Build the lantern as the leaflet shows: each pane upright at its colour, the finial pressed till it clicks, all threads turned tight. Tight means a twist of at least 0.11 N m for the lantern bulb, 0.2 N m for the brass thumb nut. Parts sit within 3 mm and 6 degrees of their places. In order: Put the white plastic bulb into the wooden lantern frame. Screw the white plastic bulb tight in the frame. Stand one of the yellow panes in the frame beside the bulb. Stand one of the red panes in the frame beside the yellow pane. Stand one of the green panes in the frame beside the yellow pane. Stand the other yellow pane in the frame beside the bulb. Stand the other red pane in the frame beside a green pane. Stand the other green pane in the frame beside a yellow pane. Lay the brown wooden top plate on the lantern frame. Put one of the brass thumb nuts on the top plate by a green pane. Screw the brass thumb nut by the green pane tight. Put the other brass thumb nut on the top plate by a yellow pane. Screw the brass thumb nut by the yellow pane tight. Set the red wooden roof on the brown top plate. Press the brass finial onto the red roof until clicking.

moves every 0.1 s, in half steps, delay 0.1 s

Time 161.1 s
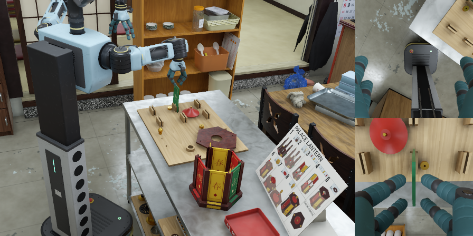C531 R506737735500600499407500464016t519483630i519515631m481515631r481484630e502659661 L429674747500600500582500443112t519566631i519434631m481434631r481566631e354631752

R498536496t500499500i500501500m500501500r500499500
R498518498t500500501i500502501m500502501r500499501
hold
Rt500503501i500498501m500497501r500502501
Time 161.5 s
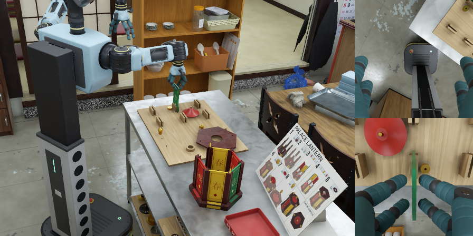C531 R506743735500600500407499464015t519484631i519515630m481514631r481485630e501663662 L429674747500600500582500443112t519566631i519434631m481434631r481566631e354631752

R498500498502500500500t500505500i500496500r500504500
Rt500505500i500495500m500495500r500505500
Rt500505500i500495500m500495500r500505500
Rt500505500i500495500m500495500r500504500
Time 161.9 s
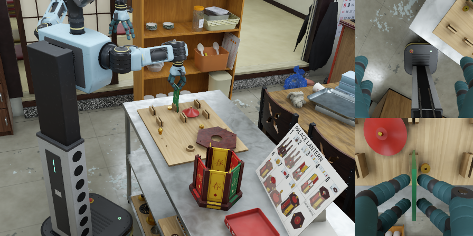C531 R506744735500600500407500464007t519489631i519511631m481511631r481488631e501663662 L429674747500600500582500443112t519566631i519434631m481434631r481566631e354631752

Rt500505500i500495500m500495500r500504500
Rt500501499i500499499m500498499r500501499
Rt500506497i500490495m500490495r500510496
Rt500512493i500481489m500481489r500519490
R498498498t500515492i500477487m500477487r500523487
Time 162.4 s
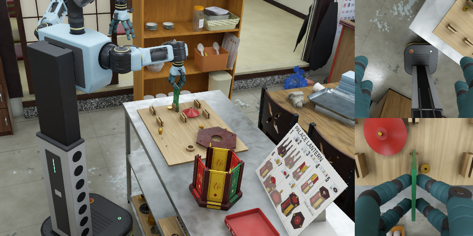C531 R506744735500600500407500464001t519492631i519509631m481508631r481491631e501663662 L429674747500600500582500443112t519566631i519434631m481434631r481566631e354631752

hold
hold
R498476496
R498450496
R498412496e506454492
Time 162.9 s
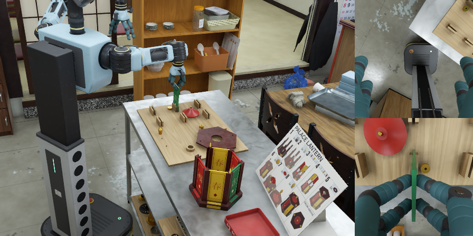C531 R506743735500600500407500464000t519493630i519508630m481507631r481492630e501663662 L429674747500600500582500443112t519566631i519434631m481434631r481566631e354631752

R500382494
R501360486500502500500
R503352474498504500500
R505354454498508500500
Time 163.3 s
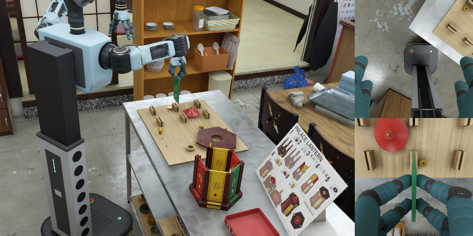C531 R506726734500600501407500464000t519493630i519508630m481507631r481492630e503654659 L429674747500600500582500443112t519566631i519434631m481434631r481566631e354631752

R511360435498512500500
R513376411498516500500
R518392391498520500500
R521416373498524500500
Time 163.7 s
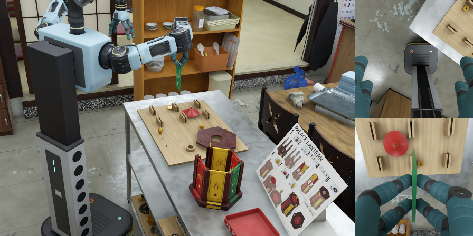C531 R508703725500600501405500469000t519493630i519508630m481507631r481492630e506644648 L429674747500600500582500443112t519566631i519434631m481434631r481566631e354631752

R522436361498526500500
R524458352498528500500
R524474348498528500500e507522363
R524488346498530500500e497534364
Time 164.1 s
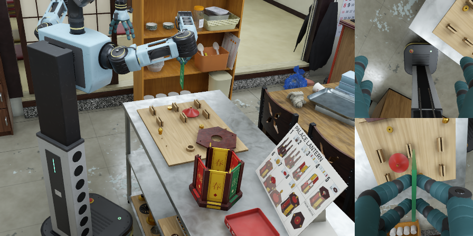C531 R512691703501600501401501483000t519493630i519508630m481507631r481492630e510641626 L429674746500600500582500443112t519566631i519434631m481434631r481566631e354631752

R524494346498530502500
R524498346498530502500
R524500344496530502500
R524500344496530500500
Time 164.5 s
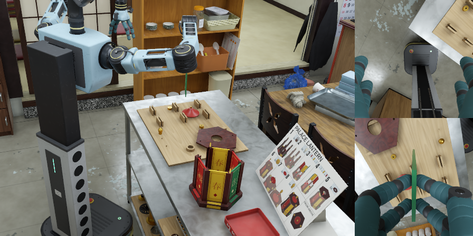C531 R517689678501600501400501500000t519493630i519508630m481507631r481492630e509649603 L429674746500600500582500443112t519566631i519434631m481434631r481566631e354631752

R524500344496530500500
R524500346498528500500
R524500346498528500500e431562414
R524500346498530500500e421534414
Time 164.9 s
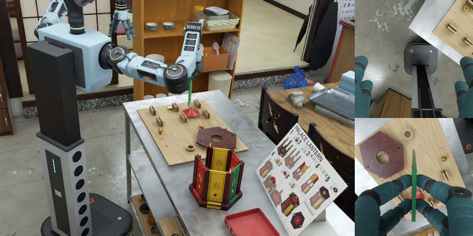C531 R521689653501600501401500516000t519493630i519508630m481507631r481492630e500663584 L429674746500600500582500443112t519566631i519434631m481434631r481566631e354631752

R524500344496530500500e413510415
R524498342496530500500e410494421
R524498342496530500500e408476429
R524496342496530500500e406456437
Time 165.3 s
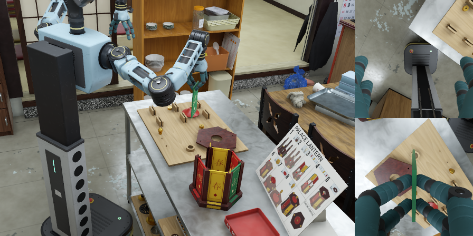C531 R526690628500600501405499532000t519493630i519508630m481507631r481492630e486668570 L429674746500600500582500443112t519566631i519434631m481434631r481566631e354631752

R524496344496530498500e405436447 Le500498500
R524496344496530498500e408422457
R524496344496530498500e418420470
R524494346498528498500
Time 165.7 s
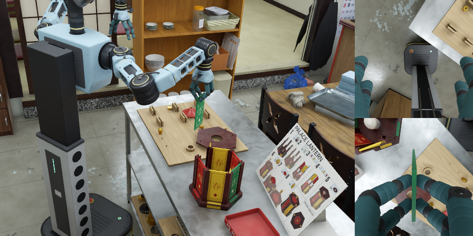C531 R530690602499600501412499548000t519493630i519508630m481507631r481492630e471659560 L429674746500600500582500443112t519566631i519434631m481434631r481566631e354631752

R522496355498526498500
R518510387498522498500
R510524425
R504524460
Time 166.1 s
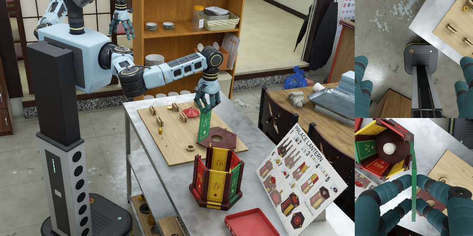C531 R534690579499600501421499561000t519493630i519508630m481507631r481492630e463652558 L429674746500600500582500443112t519566631i519434631m481434631r481566631e354631752

hold
hold
hold
hold
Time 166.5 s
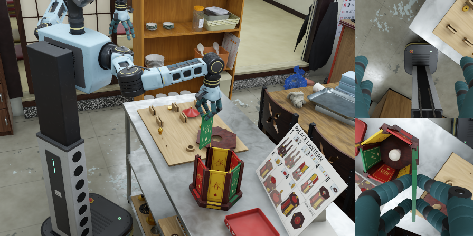C531 R535694574500600500422500563000t519493630i519508630m481507631r481492630e461652557 L429674746500600500582500443112t519566631i519434631m481434631r481566631e354631752

hold
R498514498502500500500t500513494m500478487r500522487
R498530498504498500500
R496544498
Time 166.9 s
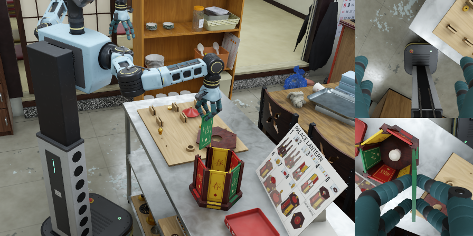C531 R535695574500600500422500563000t519493630i519508630m481507631r481492630e461653557 L429674746500600500582500443112t519566631i519434631m481434631r481566631e354631752

R496550500e492518496
R496558500e494524496
R496570500
R498590500
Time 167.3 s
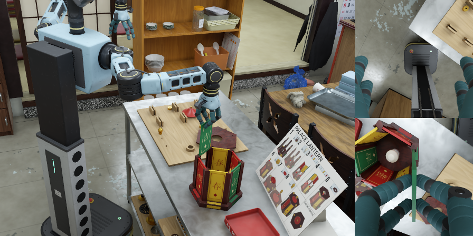C531 R535704574500600502422499562000t519493630i519508630m481507631r481492630e460655557 L429674746500600500582500443112t519566631i519434631m481434631r481566631e354631752

R498610498
R498622498e504526500
R496624498e506532502 Le502504500
R496612500e510532503
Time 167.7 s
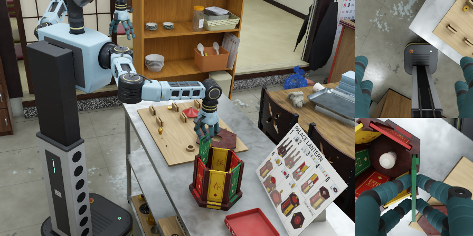C531 R535723574500600502422499562000t519493630i519508630m481507630r481492630e461659557 L429674746500600500582500443112t519566631i519434631m481434631r481566631e354631752

R496594500
R496570500
R496548498
R496526498
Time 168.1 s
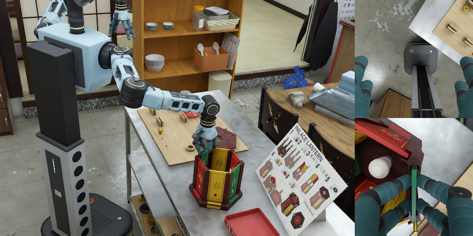C531 R535738574500600502422499562000t519493630i519508630m481507631r481492630e463663557 L429674746500600500582500443112t519566631i519434631m481434631r481566631e354631753

hold
hold
hold
R498498500
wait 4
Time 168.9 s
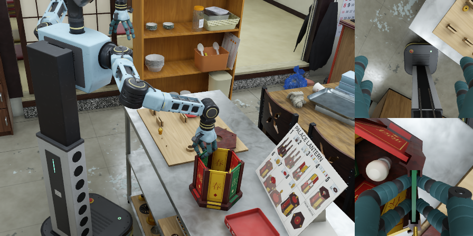C531 R535741574500600501422499562000t519493630i519508630m481507631r481492630e463664558 L429674746500600500582500443112t519566631i519434631m481434631r481566631e354631753

R496498502
hold
hold
R498498500
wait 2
Rt500506497i500489494m500488494r500512494
Rt500499500i500501500m500500501r500499500
Rt500498500i500502500m500502500r500498500
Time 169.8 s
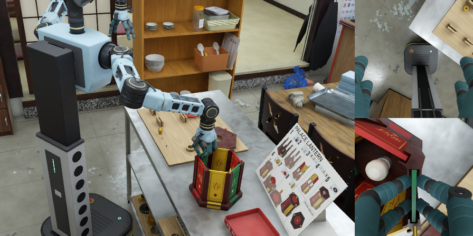C531 R535741574500600501422499562001t519492630i519509630m481508631r481491630e463664558 L429674746500600500582500443112t519566631i519434631m481434631r481566631e354631753

Rt500496500i500504500m500504500r500496500
Rt500496500i500504500m500504499r500496500
Rr500497500
Rt500498500m500503500
Rt500498500i500502500m500503500r500499500
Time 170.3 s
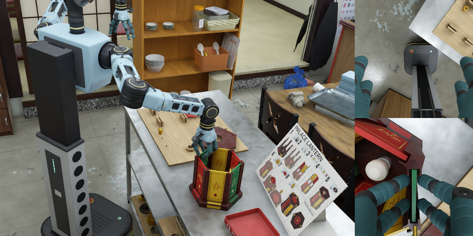C531 R535741574500600501422499562010t519487631i519513630m481512630r481487631e463664558 L429674746500600500582500443112t519566631i519434631m481434631r481566631e354631753

R496488498r500499500
R496470498
R498440502i500501501e490490497
R500406506498502498500e492482496
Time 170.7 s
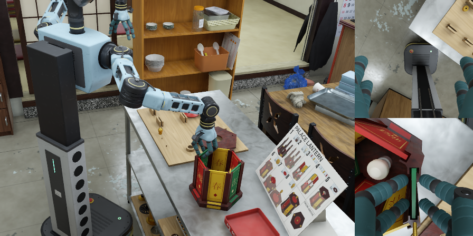C531 R535738574500600501422499562013t519485631i519515630m481515631r481486631e463663557 L429674746500600500582500443112t519566631i519434631m481434631r481566631e354631753

R510404530498508500500t500487500i500513500m500513500r500487500e510480501
R528430569498516500500t500475501i500524500m500525501r500475501e541486512
R544464606500524500500t500465500i500535499m500535500r500465500e571494524
R555486627500528500500t500470500i500532500m500532500r500468500e590500535
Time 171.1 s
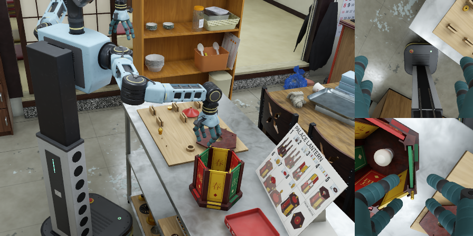C531 R538725581500600500425500566044t519469632i519529632m481529632r481472632e464660558 L429674746500600500582500443112t519566631i519434631m481434631r481566631e354631753

R557496633500530500500e599504547
R557498635500530500500e599506555
R555500633502530500500
R553504633502530498500
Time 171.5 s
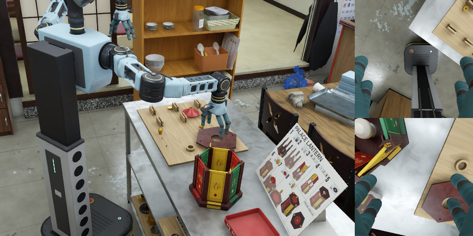C531 R548724603500600500438500578094t519445631i519555632m481555631r481446631e479661564 L429674746500600500582500443112t519566631i519434631m481434631r481566631e354631753

R553516631502530498500
R553534629500528498500
R550554617500526498500
R544572604502522498500
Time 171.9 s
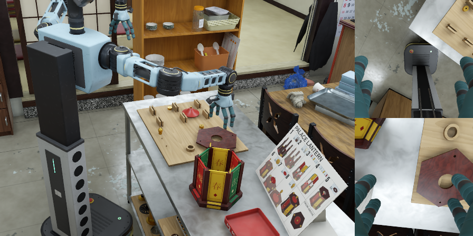C531 R558728624500600500452500588095t519445631i519556631m481556631r481445631e495660577 L429674746500600500582500443112t519566631i519434631m481434631r481566631e354631753

R533588582502518498500
R524598565502516498500
R516608545
R512614529500508498500
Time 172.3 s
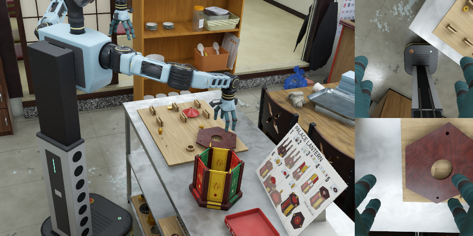C531 R564743639499600500462500592095t519445631i519556631m481556631r481445631e505662592 L429674746500600500582500443112t519566631i519434631m481434631r481566631e354631753

R507606516
R502588506
R500562500
hold
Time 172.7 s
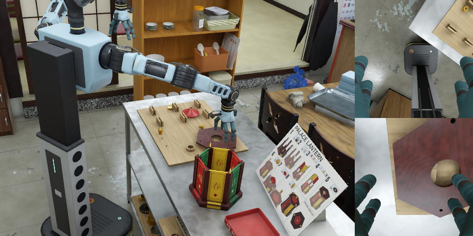C531 R565760642500600499464500593095t519445631i519556631m481556631r481445631e509667603 L429674747500600500582500443112t519566631i519434631m481434631r481566631e354631753

R498512496502500498500
R496502498
hold
hold
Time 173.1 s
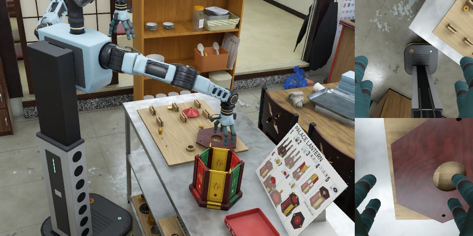C531 R565763642500600500464500593095t519445631i519556631m481556631r481445631e510669605 L429674746500600500582500443112t519566631i519434631m481434631r481566631e353631753

R498514498
R498530498
R498546498
R498552498e504524536
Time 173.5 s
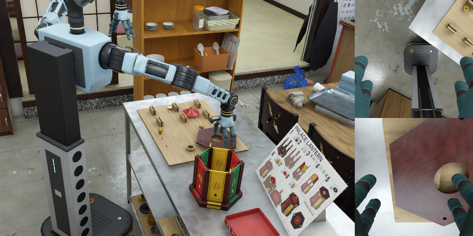C531 R565766642500600500464500593095t519445631i519556631m481556631r481445631e510670606 L429674746500600500582500443112t519566631i519434631m481434631r481566631e354631753

R498550500e504524538
R498542498
R498526498
hold
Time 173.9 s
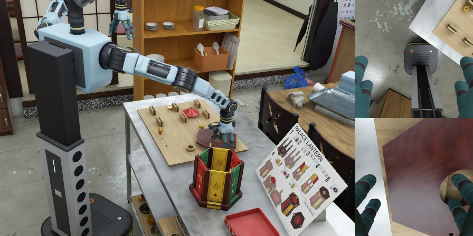C531 R566774642500600500464500593095t519445631i519556631m481556631r481445631e510674611 L429674746500600500582500443112t519566631i519434631m481434631r481566631e354631753

hold
Rt500505500i500496500m500495500r500504500
R496498500
Rr500504500
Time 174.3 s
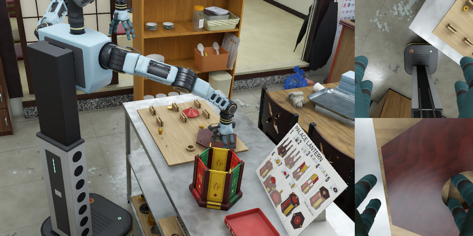C531 R566775641500600500464500593091t519447631i519554631m481554631r481446631e510675612 L429674746500600500582500443112t519566631i519434631m481434631r481566631e354631752

Rt500505500i500501500m500501500r500505500
Rt500505500m500501500
Rt500505500r500505500
Rt500505500r500505500
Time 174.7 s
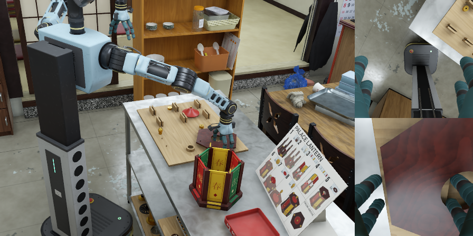C531 R566775642500600500464500593085t519453631i519554631m481553631r481451631e510675612 L429674746500600500582500443112t519566631i519434631m481434631r481566631e354631753

Rt500505500r500505500
Rt500505500i500501500r500505500
Rt500505500r500505500
Rt500505500r500505500
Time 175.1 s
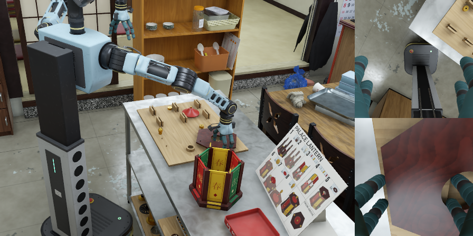C531 R566775642500600500464500593080t519458631i519555631m481553631r481456631e510675612 L429674746500600500582500443112t519566631i519434631m481434631r481566631e354631753

Rt500499500r500505500
Ri500501500r500505500
Rr500505500
Rr500505500
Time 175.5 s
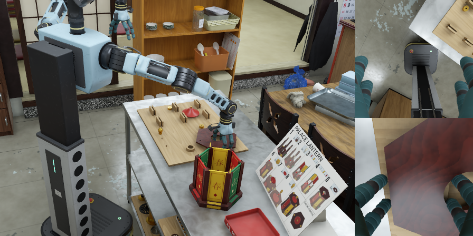C531 R566775642500600500464500593081t519459631i519556631m481553631r481461631e510675612 L429674746500600500582500443112t519566631i519434631m481434631r481566631e354631753

Rt500502500i500497501m500496501r500503500
Rt500509499i500486501m500486501r500512498
Rt500513499i500481502m500480501r500517497
Rt500507499i500488501m500487501r500511498
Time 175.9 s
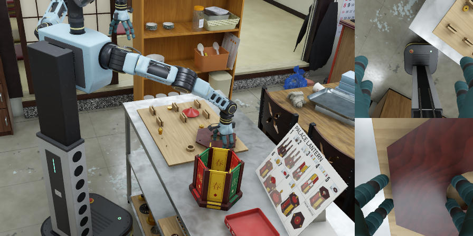C531 R565775642500600500464500593072t519463631i519551632m481550632r481467631e510675612 L429674746500600500582500443112t519566631i519434631m481434631r481566631e354631753

Rt500505499i500489500m500486500r500511498
R498500496t500505500i500488500m500485500r500513498
Rt500506500i500486500m500483500r500514498
Rt500507499i500485500m500482499r500516497
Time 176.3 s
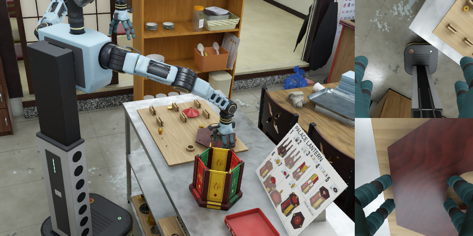C531 R565775642500600501464500593067t519466631i519549632m481549632r481467631e510675612 L429674746500600500582500443112t519566631i519434631m481434631r481566631e354631752

Rt500508499i500484501m500480500r500517497
Rt500509498i500482500m500479499r500519496
Ri500481500m500478499r500520496
Rt500510498i500479500m500476499r500521495
R498488498t500511498i500477499m500474498r500523494
R498468498
R498434500t500513498i500475499m500471498r500525494
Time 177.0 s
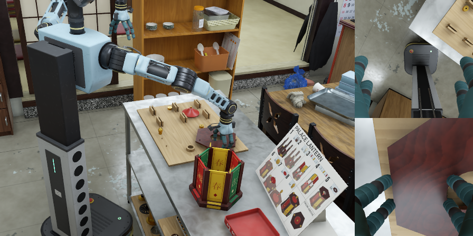C531 R565774641500600500464500593065t519467630i519548632m481548631r481467631e510675612 L429674746500600500582500443112t519566631i519434631m481434631r481566631e354631752

R498396502t500514498i500474499m500470498r500527493
R496366502500500500500t500515497i500472498m500469497r500528492
R496350500t500516497i500471498m500468497r500529492
R496342498i500470497m500467496r500530491
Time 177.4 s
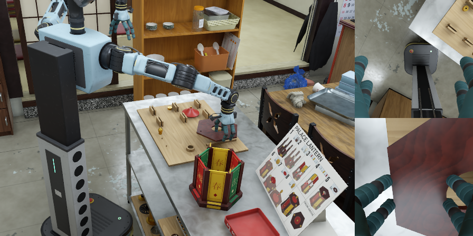C531 R566758642501600500464501593065t519467630i519548632m481548631r481467631e510668604 L429674746500600500582500443112t519566631i519434631m481434631r481566631e353631752

R496342496
R493348482500492502500
R488360455500480502500
R480388421500464502500
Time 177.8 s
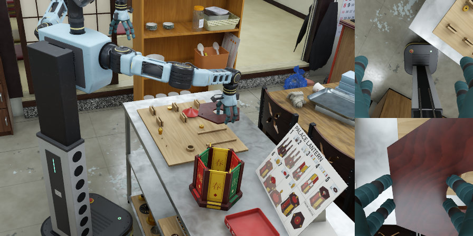C531 R565733640501600500462501593065t519467630i519548632m481548631r481467631e506662595 L429674746500600500582500443112t519566631i519434631m481434631r481566631e354631753

R470426387500450500500
R465462364498440500500e435506415
R462482352498434500500e429510416
R460494350500430502500e428510424
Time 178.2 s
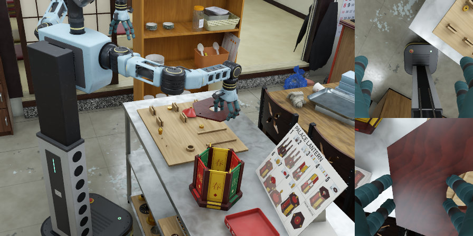C531 R561721622501600499438501578065t519467630i519548632m481548631r481467631e498661581 L429674746500600500582500443112t519566631i519434631m481434631r481566631e354631753

R460498350500430502500e426508432
R460498350500430502500e427504440
R460498350498432500500e427506448
R460496348498432500500e431502456
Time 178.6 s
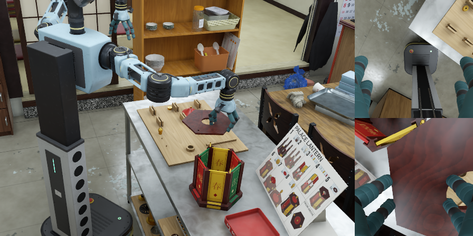C531 R555721597501600500412501547065t519467630i519548632m481548631r481467631e485662569 L429674746500600500582500443112t519566631i519434631m481434631r481566631e354631753

R460498348498432500500e436504463
R462498348500432500500e444502471
R462498350500430500500e451500477
R462498352498432500500e461496482
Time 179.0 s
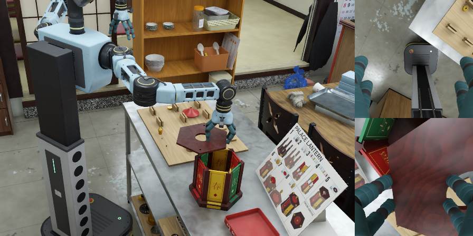C531 R549721572501600500400501510065t519467630i519548632m481548631r481467631e474663562 L429674746500600500582500443112t519566631i519434631m481434631r481566631e354631753

R462496354498432500500e471500488
R465502374498442500500
R473514405498456500500
R483520441498474500500
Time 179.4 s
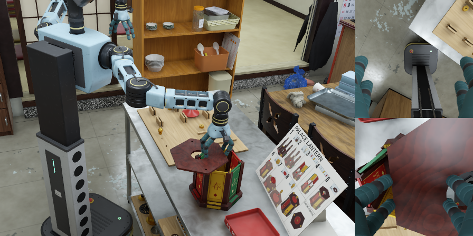C531 R544721549501600501404501473065t519467630i519548632m481548631r481467631e467663559 L429674746500600500582500443112t519566631i519434631m481434631r481566631e354631753

hold
R495504490
R496500498498498502500
hold
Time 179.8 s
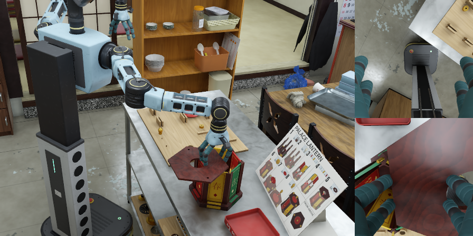C531 R542724544501600501406501465065t519467630i519548632m481548631r481467631e467664559 L429674746500600500582500443112t519566631i519434631m481434631r481566631e354631753

hold
R511498513
R526498531
R547498552
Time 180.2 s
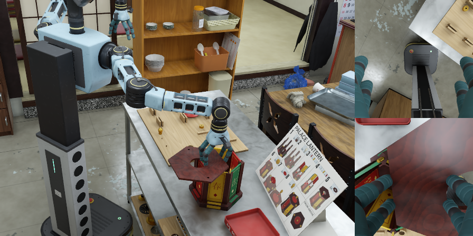C531 R543724545500600500406500465065t519467630i519548632m481548631r481467631e467664559 L429674746500600500582500443112t519566631i519434631m481434631r481566631e354631753

R564498569
R572500578e572504536
R577500582e576506544
R574500580
